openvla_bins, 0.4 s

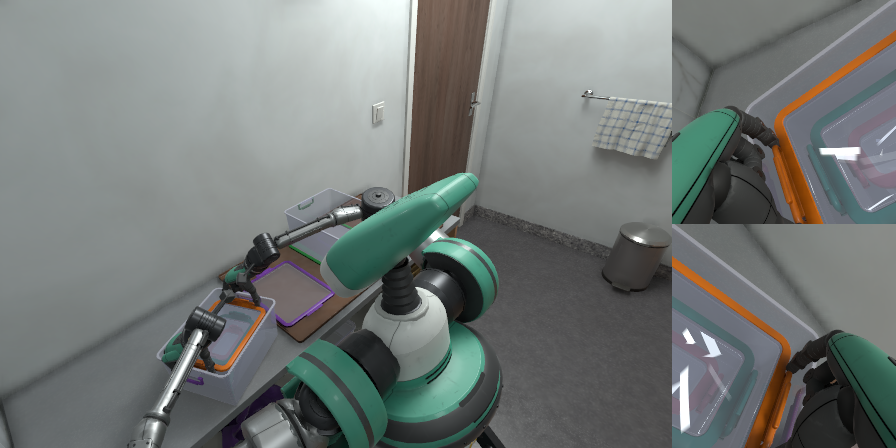R -274 223 1064, 5 85 52, -94 -13 30, 54, tips 11 0 124, 13 93 125, 7 45 63, -10 43 55, -22 42 50. L -344 342 893, 8 82 57, 95 12 -30, 54, tips 11 0 125, 12 -93 125, 7 -45 63, -10 -43 56, -22 -42 51. Base. Camera 866, -6 -84 -54

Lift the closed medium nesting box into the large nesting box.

129 130 132 130 129 128 103 128 128 128 128 128 128 128 128 128 128 128 128 128 128 128 127 132 129 129 128 128 104 128 128 128 128 128 128 128 128 128 128 128 128 128 128 128 128 128 128
